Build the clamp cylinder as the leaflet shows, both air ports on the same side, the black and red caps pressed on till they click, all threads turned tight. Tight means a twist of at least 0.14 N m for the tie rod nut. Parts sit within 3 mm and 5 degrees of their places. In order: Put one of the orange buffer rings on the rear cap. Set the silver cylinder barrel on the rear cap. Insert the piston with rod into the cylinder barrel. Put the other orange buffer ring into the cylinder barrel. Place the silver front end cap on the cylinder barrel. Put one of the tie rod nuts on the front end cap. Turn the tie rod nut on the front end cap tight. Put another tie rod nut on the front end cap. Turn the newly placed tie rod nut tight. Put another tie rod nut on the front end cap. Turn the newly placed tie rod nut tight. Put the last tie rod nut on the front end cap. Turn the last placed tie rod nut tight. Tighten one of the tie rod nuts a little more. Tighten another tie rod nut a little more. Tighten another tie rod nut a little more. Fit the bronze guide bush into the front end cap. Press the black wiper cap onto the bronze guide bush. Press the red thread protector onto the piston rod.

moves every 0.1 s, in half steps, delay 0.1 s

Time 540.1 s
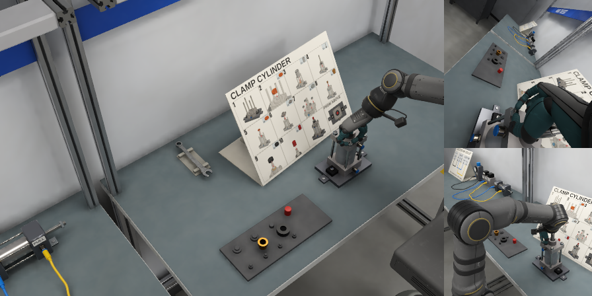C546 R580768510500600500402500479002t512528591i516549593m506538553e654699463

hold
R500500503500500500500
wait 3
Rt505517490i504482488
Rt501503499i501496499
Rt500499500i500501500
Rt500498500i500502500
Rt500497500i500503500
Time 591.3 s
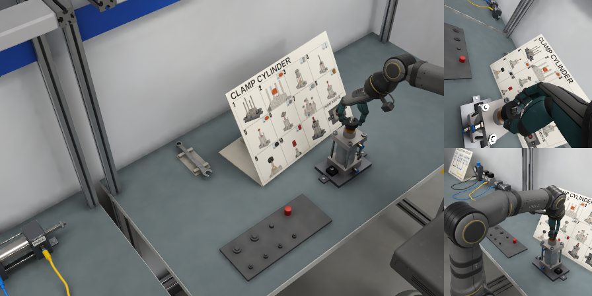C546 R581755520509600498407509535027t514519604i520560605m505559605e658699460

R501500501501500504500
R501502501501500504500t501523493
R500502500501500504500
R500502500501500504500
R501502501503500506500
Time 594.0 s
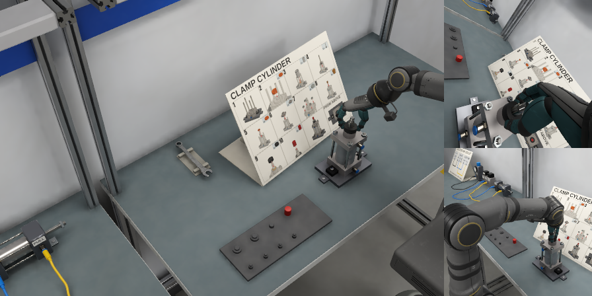C546 R581760520501600501406500535027t512519604i519560605m506558605e660699459

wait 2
R500508500t503522493i499487497m499491497
R500506500t501505499i500497499m500498499
R500504500t500499500i500501500m500501500
Rt500499500i499501500m501501500
Rt500499500i499502500m500502500
Rt500498500i500502500m500502500
R501502501t500492500i500507500m500507500
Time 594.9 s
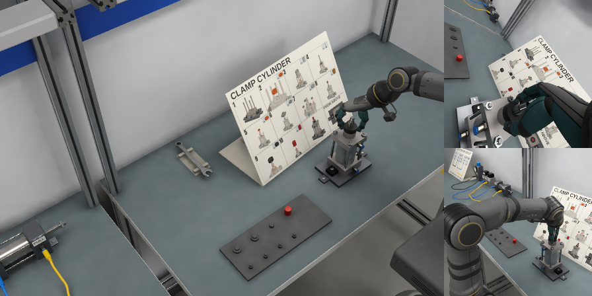C546 R581761520501600500406501535032t512517604i519562605m506561605e660699459

R501500501i501508500m500508500
Rt501498500i501502500m500502500
R501488501t501506500i501495500m500496500
R501470501i500495500m500495500
R500446500i500495500m500495500
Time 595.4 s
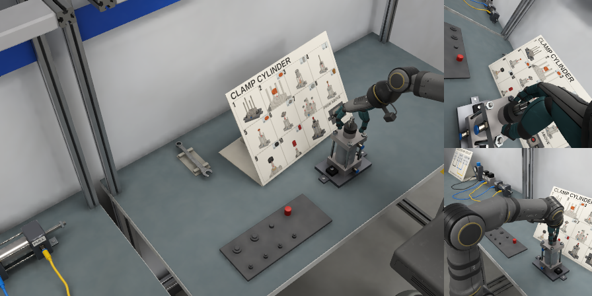C546 R581761520501600500406501535041t512512605i520567605m506566605e660699459

R497428500t500501500i500499500m499500500
R488434490t501514497i499493499m499494499
R477458475t500501500i500498500m500499500
R461494457t501512497i499494499m500494498
R446526441t499495501i500501501m500501501
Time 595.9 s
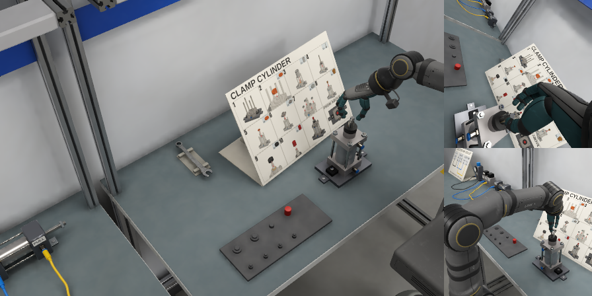C546 R580748518501600500406501535023t513523603i520560605m505559604e661699458

R434548428t499495501
R426560419
R423562416500500503500
R423564413
R422564412
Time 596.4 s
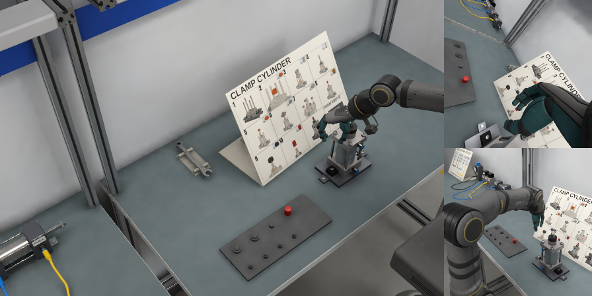C546 R565758503501600500407501536029t512519605i520560606m505560605e657699458

R422564412
R421564415
R423562416
R432566426e432518497
R450574443
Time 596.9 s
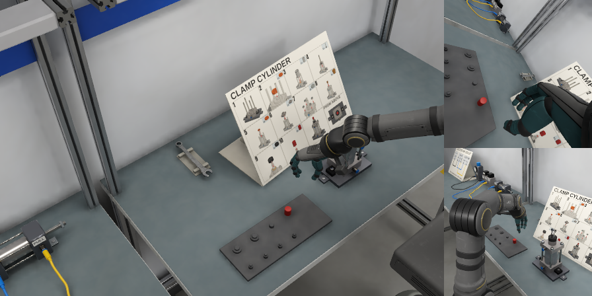C546 R547772483501600500407501535029t512518605i520560606m505560605e645701461

R472572466
R488560487
R499540499
hold
hold
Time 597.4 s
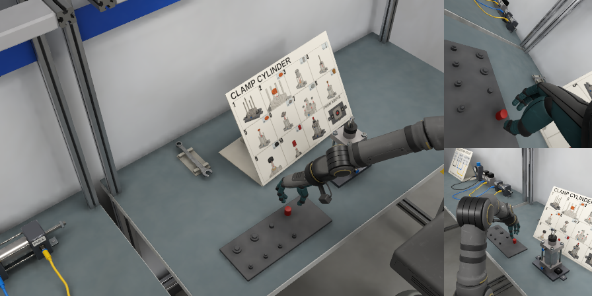C546 R540787475501600500407500536029t512518605i520561606m505560605e635704460

R500500503
hold
hold
R501498501
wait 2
R500502503
R494516503
R487532504
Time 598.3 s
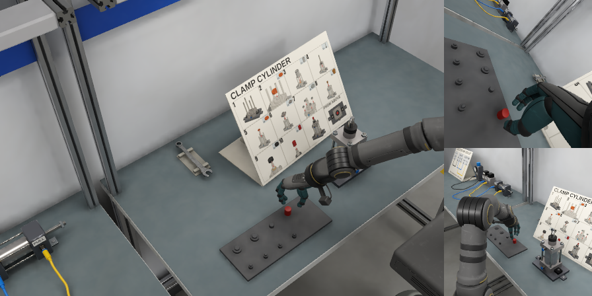C546 R540788475500600500406500535029t512518605i520560606m505560605e634704460

R487544504499500501500
R491542502
R499530501
hold
hold
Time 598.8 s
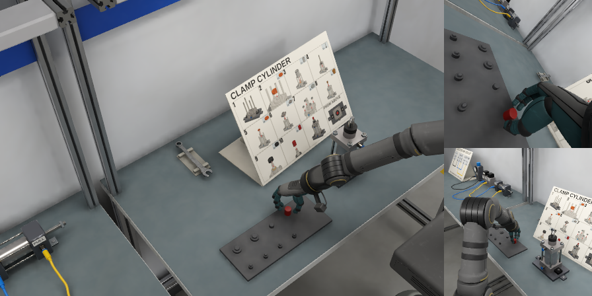C546 R537795475500600500406500535029t512518605i520560606m505560605e629707460

hold
Rt500504500i500496500m500497500
Rt500506500i500494500m500495500
Rt500506500m500495500
Rt500505500i500494500m500495500
Rt500504500i500494500m500495500
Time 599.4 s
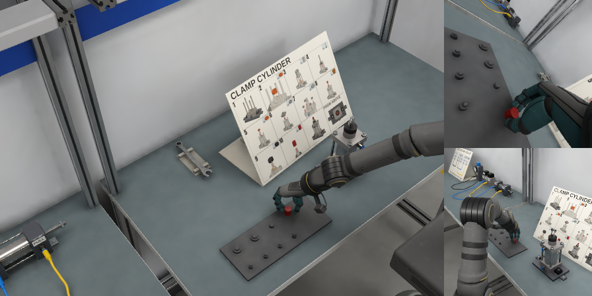C546 R537796475500600500406500535020t513523605i520556606m505556605e629707460

Rt500505500i500494500m500495500
Rt500501500i500498500m500495500
Rt500500499m500494499
Rt501510497i499493498m500496498
Rt502520493i499489496m500494496
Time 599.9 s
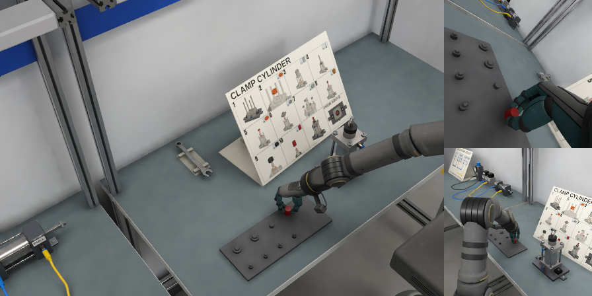C546 R537796475500600500407500535014t512524605i520551606m505550606e629707460

Rt502521493
Rt502519494m500494497
Rm500493497
Rt503517494
hold
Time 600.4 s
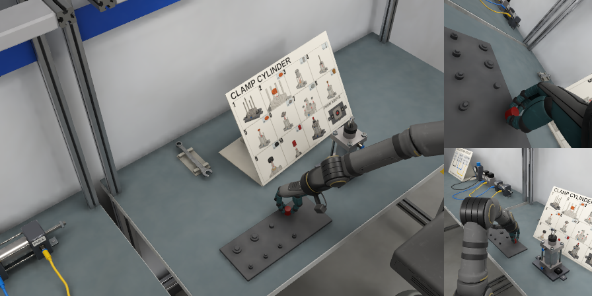C546 R537796475500600500407500535010t512527604i521550606m505550605e629707460

hold
R501482501
R503462503
R511436512500502500500
R520420522500504500500
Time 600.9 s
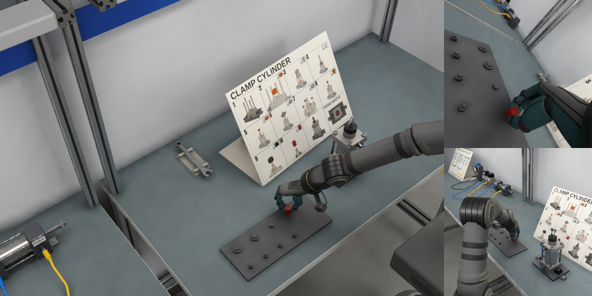C546 R537793475500600500407500536010t512527604i521550606m506550605e630706460

R538414541500506500500
R553416557499508501500
R565418571499512501500t504518493i497489496m499492496
R569420572499512501500t504521492i497488495m499491495
R568420574499512499500t504523491i496487495m499490495
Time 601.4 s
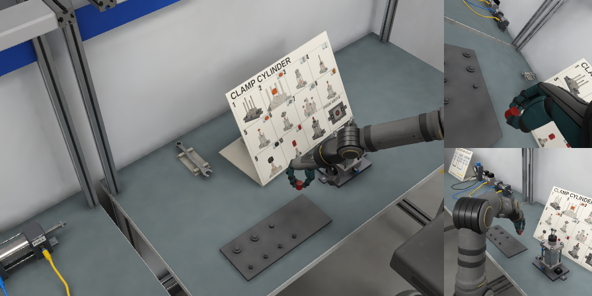C546 R546775484499600499408499540010t512527604i521550606m505550605e644701461

R568422574499512499500t504524490
R568422574500512500500
R568422574499512501500i498486494
R568420574499512501500
R568420574499512501500
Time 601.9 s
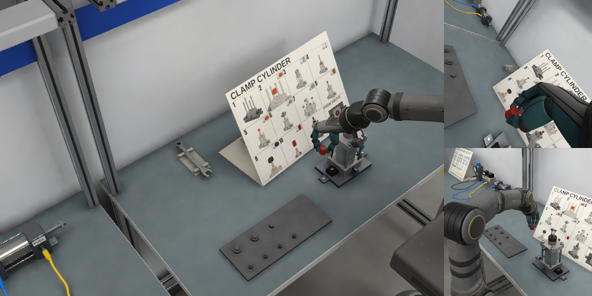C546 R562758500498600499413498549010t514527604i520551606m505550604e657699458

R568422574500512500500
R566424569500510500500
R558434563500510500500
R550448554500508500500
R538476541499506499500
